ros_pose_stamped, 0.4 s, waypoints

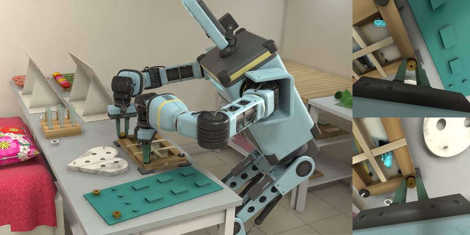R 562 -44 53, 1 -1 -100, 98 19 0, 23. L 496 205 53, 0 1 -100, 34 94 1, 23. Base. Camera 708 1622 727, -21 -92 -34, -98 21 3
right_pose: {position: {x: 0.5622, y: -0.0438, z: 0.0529}, orientation: {x: 0.637, y: 0.771, z: 0.000, w: 0.004}}
right_gripper: {position: 0.0231}
left_pose: {position: {x: 0.4964, y: 0.2053, z: 0.0525}, orientation: {x: 0.173, y: 0.985, z: 0.004, w: 0.001}}
left_gripper: {position: 0.0231}
base: {forward: 0.0000, left: 0.0000, turn_left: 0.000}

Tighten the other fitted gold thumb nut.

right_pose: {position: {x: 0.5622, y: -0.0438, z: 0.0544}, orientation: {x: 0.769, y: 0.639, z: 0.002, w: 0.003}}
right_gripper: {position: 0.0182}
left_pose: {position: {x: 0.4963, y: 0.2052, z: 0.0540}, orientation: {x: 0.350, y: 0.937, z: 0.003, w: 0.002}}
left_gripper: {position: 0.0182}
base: {forward: 0.0000, left: 0.0001, turn_left: 0.000}
